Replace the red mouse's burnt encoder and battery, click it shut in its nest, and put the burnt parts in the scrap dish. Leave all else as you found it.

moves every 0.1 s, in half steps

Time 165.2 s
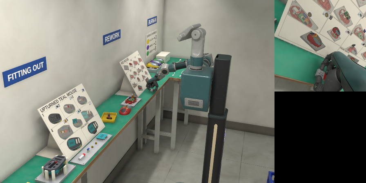C521 R534718838499600499417500555007t518531607i519561608m507544567r490540559l479540554e629644798

R501458496
R501446498m500500497l500501498
R501454498m500501498r499501498l500501498
R501476498
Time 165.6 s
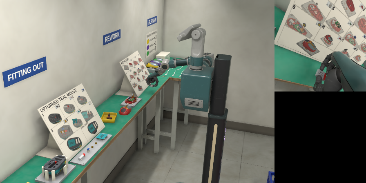C521 R534709838499600499417500555007t518531607i518561608m507544564r490541557l478541552e631643797

hold
Rm500500499r500502499
hold
R495486488
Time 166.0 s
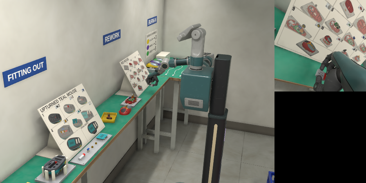C521 R534708838499600499417500555007t518531607i518561608m507545563r490543556l478542551e631643797

R486462471502496501500
R471456450502492499500
R457470429502490499500
R447488413501490498500
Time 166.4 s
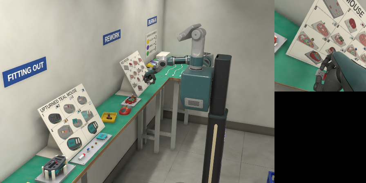C521 R527701826500600500414500550007t518531607i518561608m507545563r490543555l478542551e630643798

R444496408501490498500
R444496408500492500500
R444496408500492500500
R446498409500490500500
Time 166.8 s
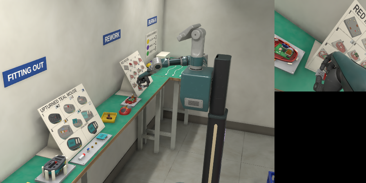C521 R515701806501600500410500545007t518531607i518561608m507545563r490543555l478542551e620644801

R445498411500490500500e440504513
R445498411502492501500e432500511
R444496408502492501500
R444498408501490498500
